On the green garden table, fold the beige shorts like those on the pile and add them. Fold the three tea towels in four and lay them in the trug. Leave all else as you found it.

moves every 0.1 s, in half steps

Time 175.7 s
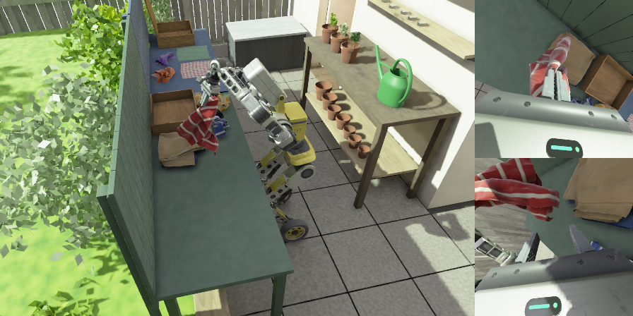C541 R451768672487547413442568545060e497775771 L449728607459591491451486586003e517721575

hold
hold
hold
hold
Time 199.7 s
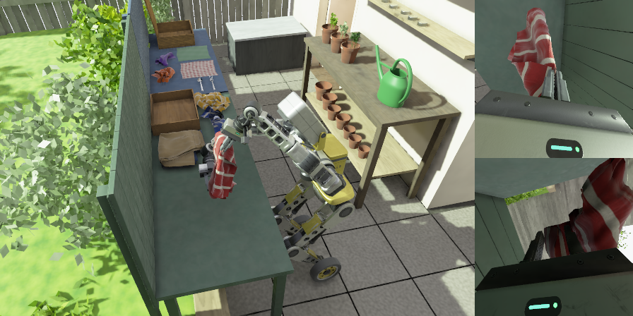C541 R463783515515526405599501516040e489782629 L476721511445584501416445507003e558722493

hold
R501502497
hold
hold
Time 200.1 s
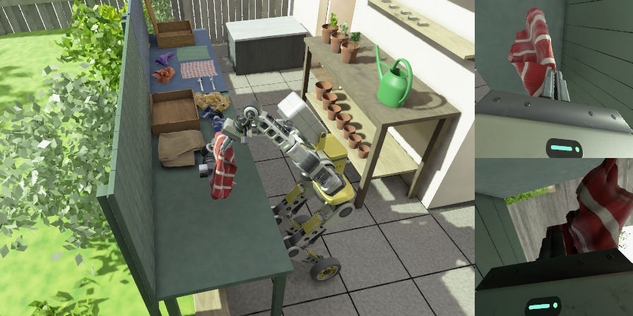C541 R463783514515526405599501516002e489781629 L476721511445584501416445507003e558722493

hold
hold
hold
hold
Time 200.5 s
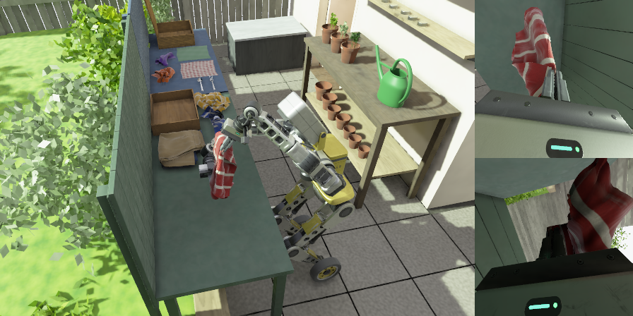C541 R463783514515526405599501516002e489781629 L476721511445584501416445507003e558722493

hold
hold
hold
hold
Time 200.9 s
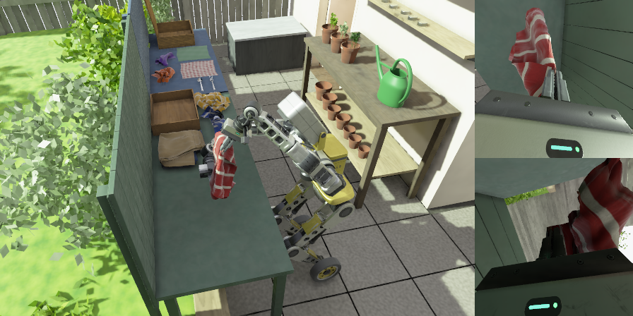C541 R463783514515526405599501516002e489782629 L476721511445584501416445507003e558722493

hold
hold
hold
hold
